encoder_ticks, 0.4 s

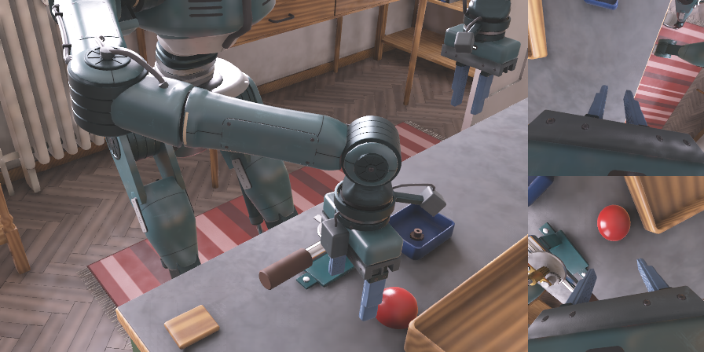R joints 82 22 -91 65 -95 83 -30, 571 -140 63, 0 0 -100, 96 -29 0, 73. L joints 109 55 -113 107 -82 80 -41, 443 261 153, 0 0 -100, -100 0 0, 30. Torso joints 357. Base. Camera 896 -541 586, -65 51 -57, 62 79 0
2980,2303,1009,2789,968,2994,1705,73,3291,2675,766,3270,1119,2964,1587,30,357,0,0,2048

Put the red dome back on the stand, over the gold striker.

2978,2203,1021,2663,968,3001,2017,73,3291,2676,767,3270,1119,2964,1586,30,357,0,0,2048
